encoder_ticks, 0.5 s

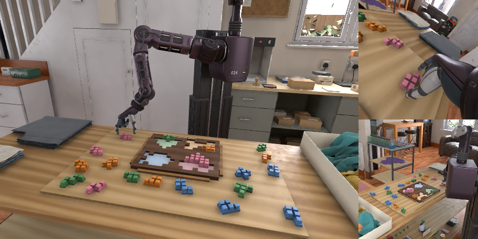R joints 58 118 -121 114 17 -47 162, 107 -586 41, 25 -8 -97, -31 -95 -1, 41, tips 13 2 105, 12 75 106, 6 36 62, -8 34 55, -18 33 50. Torso joints 698. Base. Camera 992 -727 444, -85 39 -36, 41 91 3
2706,3385,670,3346,2238,1509,3892,41,13,2,105,12,75,106,6,36,62,-8,34,55,-18,33,50,698,0,0,2048

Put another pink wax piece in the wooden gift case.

2724,3362,636,3326,2217,1511,3918,15,13,10,104,13,65,105,6,36,62,-8,34,56,-17,33,50,698,0,0,2048
